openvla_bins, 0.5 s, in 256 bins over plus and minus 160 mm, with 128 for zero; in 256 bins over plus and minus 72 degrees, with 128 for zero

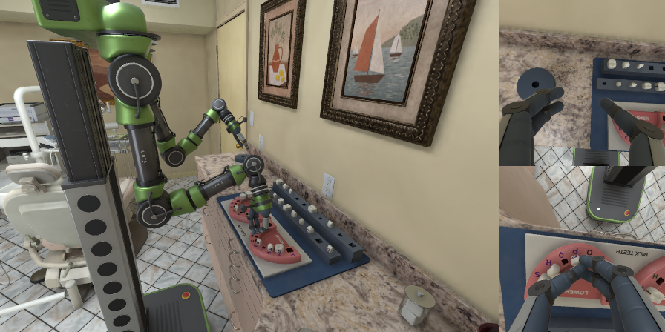R 30 234 844, -10 92 38, -57 -37 73, 0, tips 0 0 141, 12 4 146, -12 3 147. L -27 -116 1272, 45 74 50, 36 36 -86, 52, tips 0 35 145, 12 -34 147, -12 -34 147. Base. Camera 634, 1 -93 -37

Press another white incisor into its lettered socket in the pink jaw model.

133 131 122 126 132 124 39 128 116 129 128 136 129 128 139 129 128 128 128 128 128 128 106 128 128 128 128 128 128 128 128 128 128 128 128
